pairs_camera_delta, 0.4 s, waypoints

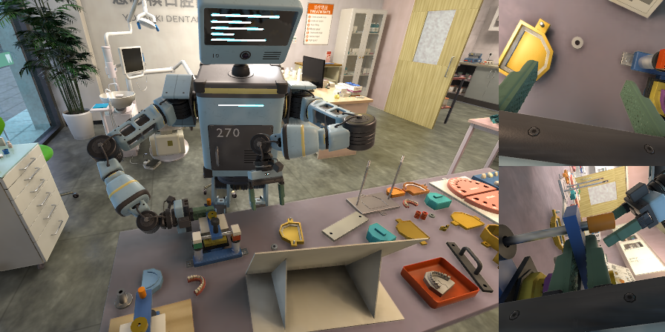R -138 161 895, 96 -13 26, 1 -88 -47, 11. L 64 131 864, 10 99 9, -96 12 -26, 92. Base. Camera 678, 2 -88 -48

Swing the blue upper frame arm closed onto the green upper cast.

R: position x=-2 y=+1 z=+0 rotation rx=+0.2 ry=+0.1 rz=+0.0 grip=+23 | L: position x=+0 y=+0 z=-1 rotation rx=+0.0 ry=-0.3 rz=-0.2 | base forward=+0 left=+0 turn_left=+0.0
